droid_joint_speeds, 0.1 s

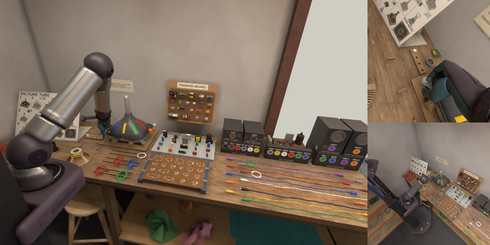R joints 24 53 35 103 -17 1 -30, 572 114 79, 3 2 -100, 78 63 3, 11, tips 15 27 124, 16 62 124, 7 44 74, -10 40 66, -22 40 59. Torso joints 683. Base. Camera -330 -552 708, 87 16 -46, 20 -98 3

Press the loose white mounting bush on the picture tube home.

[0.00, -0.29, 0.06, 0.06, 0.10, 0.17, 0.10, 0.82, 0.000, 0.000, 0.000, -0.001, 0.013, 0.001, 0.000, 0.000, 0.000, 0.000, 0.000, 0.000, 0.000, 0.000, 0.000, 0.000, 0.000, 0.000, 0.00]
